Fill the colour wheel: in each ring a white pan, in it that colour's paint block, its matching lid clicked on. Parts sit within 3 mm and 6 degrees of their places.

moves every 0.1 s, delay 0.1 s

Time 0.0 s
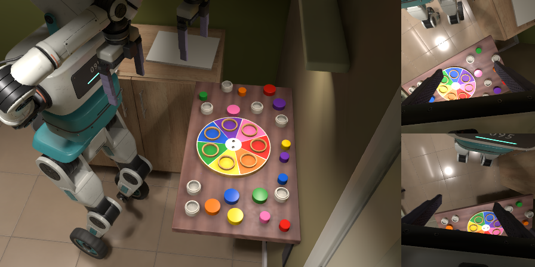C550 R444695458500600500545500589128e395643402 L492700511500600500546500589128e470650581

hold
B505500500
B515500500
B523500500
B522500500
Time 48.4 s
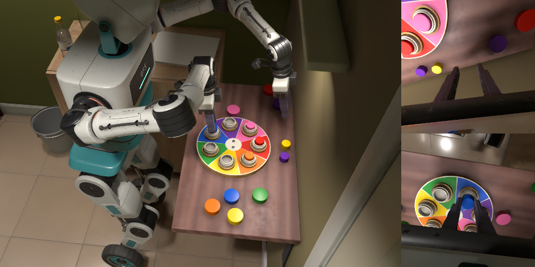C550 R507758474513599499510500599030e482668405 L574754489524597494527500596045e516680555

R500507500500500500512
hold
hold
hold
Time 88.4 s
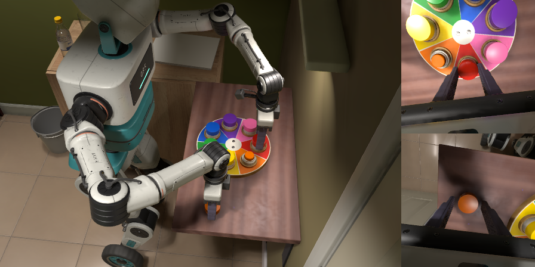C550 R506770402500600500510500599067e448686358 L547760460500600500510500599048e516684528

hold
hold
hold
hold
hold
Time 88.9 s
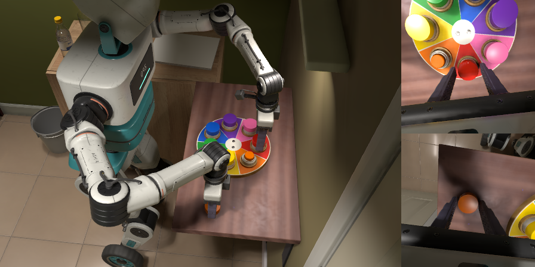C550 R506770402500600500510500599048e448686358 L547761460500600500510500599060e516685528

R500499501 L500497500
R503492503 L500488501
R506484508500500500490e505489505 L499477503
R511479515 L498469511
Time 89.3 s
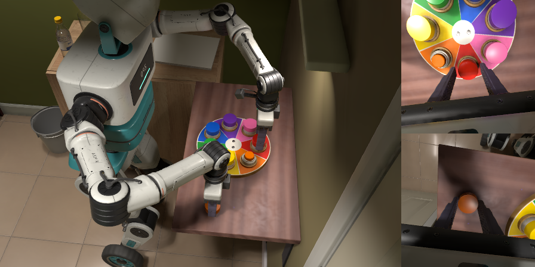C550 R507768403500600500510500599048e449683359 L547757460500600500510500599060e516682529

R516479522 L496466522500500500460
R520480527 L494472534500500500460e498479534
R522482529 L492481542500500501460
R522484530 L491488547
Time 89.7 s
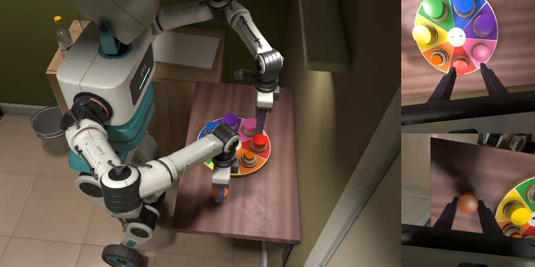C550 R516758414499600500510500599048e459678367 L545744474500600500510500599048e515674543

R523487531 L491493548501500501468
R524488531e525491527 L491497549e492496547
R523490532 L491500549e489498547
R524491532 L491502549e487502546
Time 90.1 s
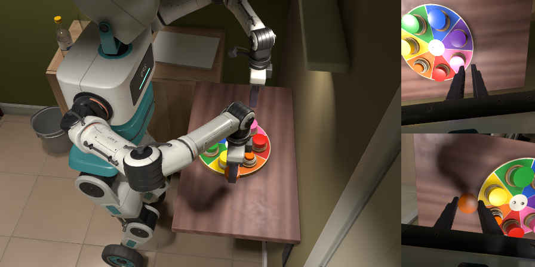C550 R526752428499600500510500599048e470675379 L541742495500600500510500599016e512673565

R524493532 L490503548e485505544
R522497530 L491504546e483506541
R520500527 L492506541
R515505519 L494507531
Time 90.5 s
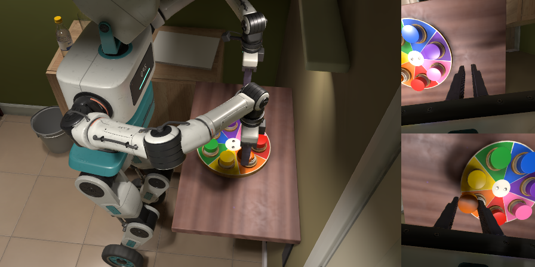C550 R534751440499600500510500599048e480675392 L537743513500600500510500599016e505676583

R509508512 L496507521
R505506505 L498504510
R502502501500500499500
L500500500
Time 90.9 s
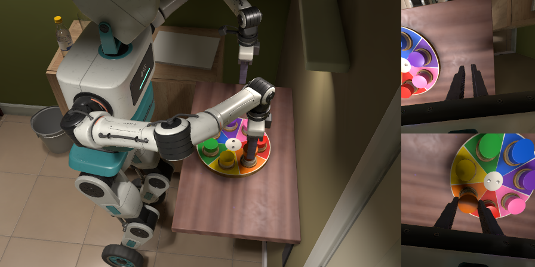C550 R538753445499600500510500599048e482677395 L536745520500600500510500599016e502678587

hold
R500501500
R499507500500500501500
R499513500500500502500
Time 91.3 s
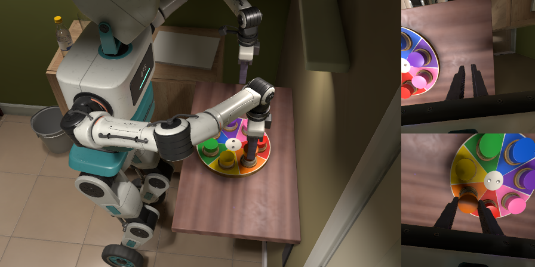C550 R538754444499600500510500599048e482678395 L536745521500600500510500599016e502678587

R499514500
R500513500
R500510500
R500507500500500501512
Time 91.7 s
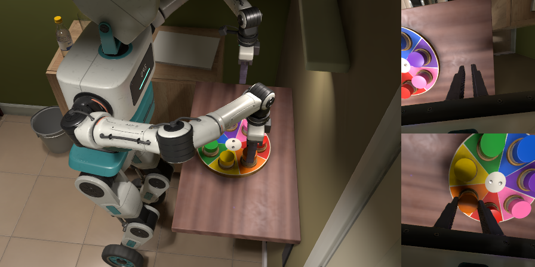C550 R538760444498600500510500599048e483681395 L536745520499600500510500599016e502678587

R500504499
R500501500500500500500
R500501500
R500498500 L500500499
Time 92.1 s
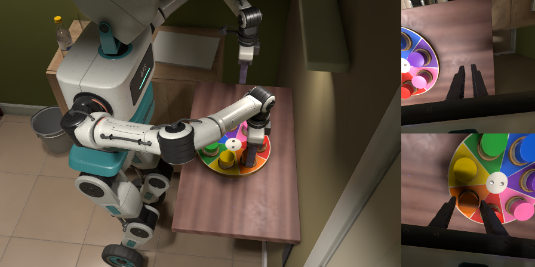C550 R538761444497600500510500599060e483681395 L536745520499600500510500599016e502678587

R500488499 L501501492
R499477498 L502502484
R497469491 L503503476
R494466483500500500540e487482488 L504504470
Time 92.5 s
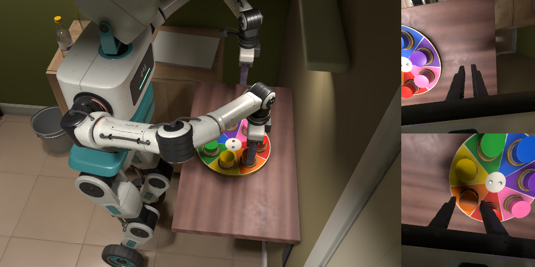C550 R537752443498600500510500599060e482677394 L536746514499600501510499599016e505677582

R491471472500500499540e482483480 L504504466
R488479462500500499540e478489472 L504504466
R486488456500500500540e476495469 L505505465
R485494455500500500540 L505505465
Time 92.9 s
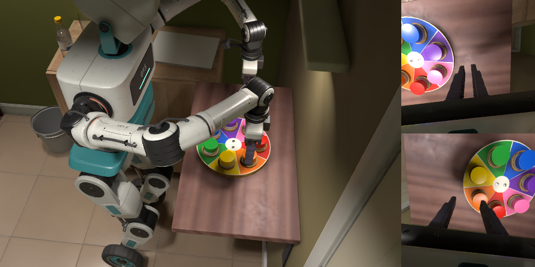C550 R532742427499600500510500599081e472672383 L538748499499600501510499599016e512676569

R485499455500500500540 L504506466e509499469
R486501455500500500528 L504506467e507499470
R486504457 L504507468
R487506462 L504508471
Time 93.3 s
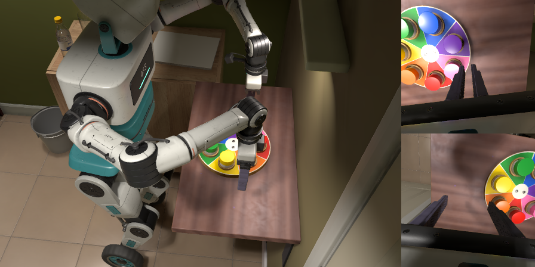C550 R526743408500600500510500599128e461674370 L540751485499600501510499599016e515676555

R491507471 L503507479
R494508481 L502507487
R497505491 L501505494
hold
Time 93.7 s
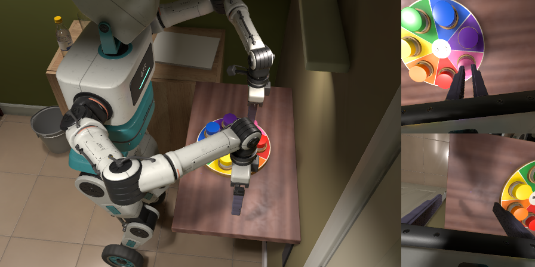C550 R523746399500600500510500599128e456677365 L541754478499600501510499599016e516678548

R500500500
hold
L500501500
L501509500
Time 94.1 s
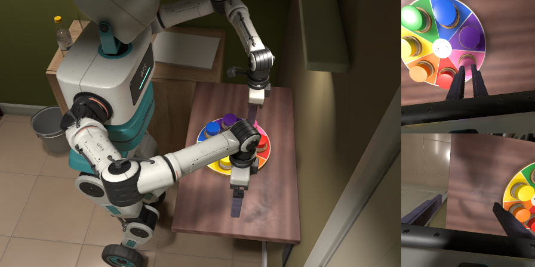C550 R523746399500600500510500599128e456677365 L541754478499600500510500599016e516678548

L501519500
L500525500
L499523500
L499506500e499499500
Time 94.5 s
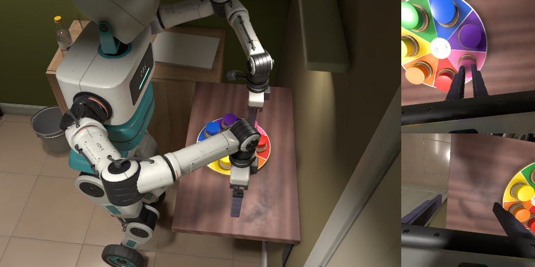C550 R523745399500600500510500599128e456677365 L541757478501600500510500599016e517681548

L500487497e497491496
L506482483e498493482
L510486468e499499466
L513501460e499507456
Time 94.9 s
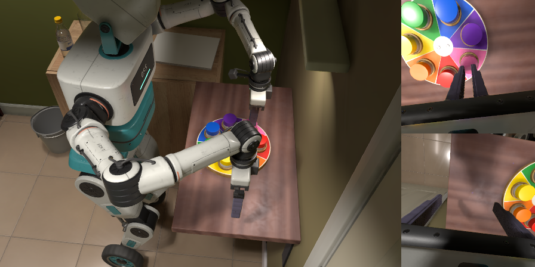C550 R523745399500600500510500599128e456677365 L544752471499600500510500599016e517679540

L514510461
L509514476
L503516492
L501522500
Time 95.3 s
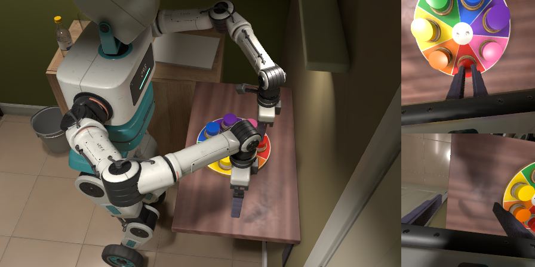C550 R523745399500600500510500599128e456677365 L548757460499600501510499599016e516684527

R500500500 L500524501
L500506501
L499486499
L491481485e493488488
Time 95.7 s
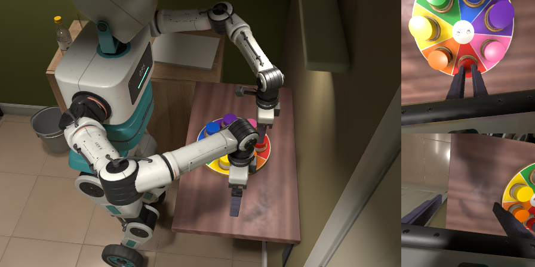C550 R523746399500600500510500599128e456677365 L547757460500600501510499599016e516683528

L481486471
L476501464
L479510465
L488514479
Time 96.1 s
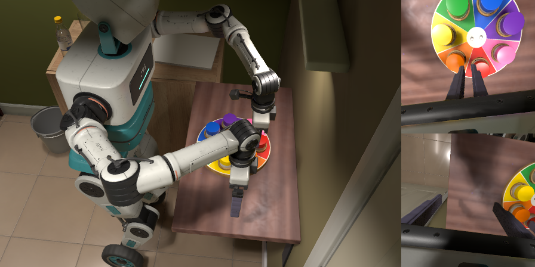C550 R523745399500600500510500599128e456677365 L539755446499600501510499599016e512683516

L496516493
L500522500
L500524501
L500506501e500499501
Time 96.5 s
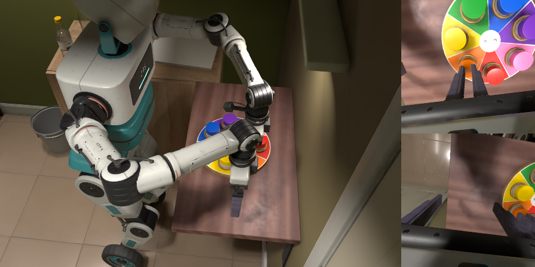C550 R522745399500600500510500599128e456677365 L538757444501600500510500599016e512685514

L497487501e497488501
L482482499
L465486496
L458500495
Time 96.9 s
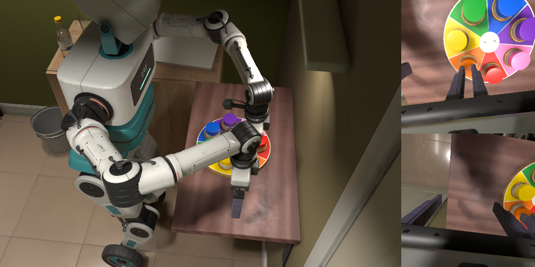C550 R523746399500600500510500599128e456677365 L532753444500600500510500599016e511680516

L461509495
L476514497
L491516499e500503498
L499521500
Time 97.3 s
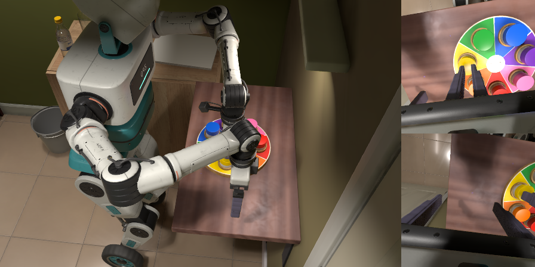C550 R523745399500600500510500599128e456677365 L519757442500600500510500599016e511680516

L500521500
L500505500
L498486502
L487482513
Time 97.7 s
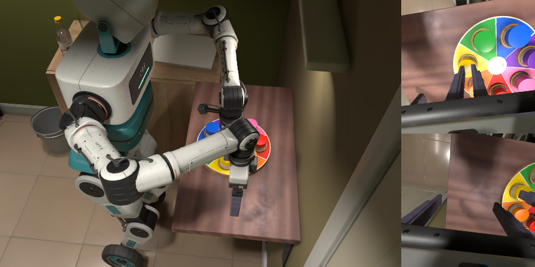C550 R523746398499600500510500599128e456677365 L519756442499600501510499599016e511679516

L475487525e503482526
L470501531e504485529
L473509528500500500500
L483514517
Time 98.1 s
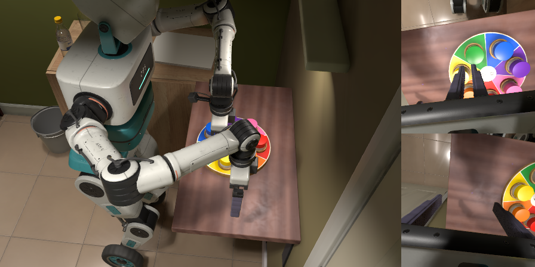C550 R523745399500600500510500599128e456677365 L507755454500600500511500599016e513673527

L494516506
L499520501
L500519500
L501503500
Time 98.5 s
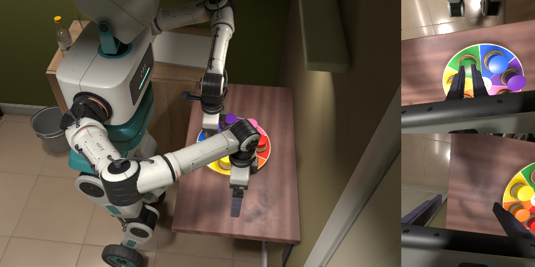C550 R523745399500600500510500599128e456677365 L506758455501600499510500599016e514674528

L501486503
L502481518e499488520
L502488534e501489535
L504501542e503496541
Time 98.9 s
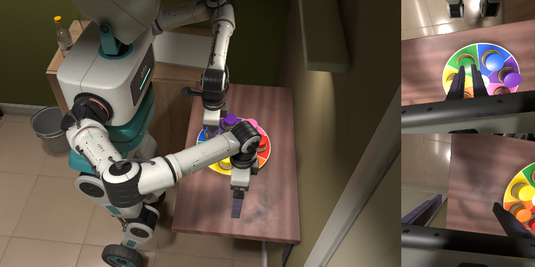C550 R523745399500600500510500599128e456677365 L506753463500600500511500599016e513671536

L505510540e503502538
L502514524
L500516508
L500519500
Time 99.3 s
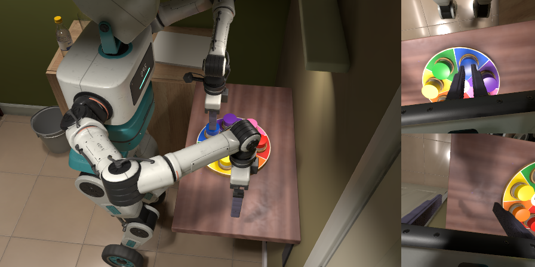C550 R523745399500600500510500599128e456677365 L507757474500600500511500599016e515673547

L501519500
L501503500
L503486501
L516482509
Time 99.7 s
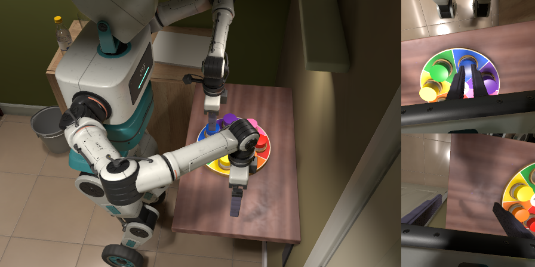C550 R523746399500600500510500599128e456677365 L507757474500600500511500599016e514673547

L528488519
L535501523e499504523
L535510521
L522514513
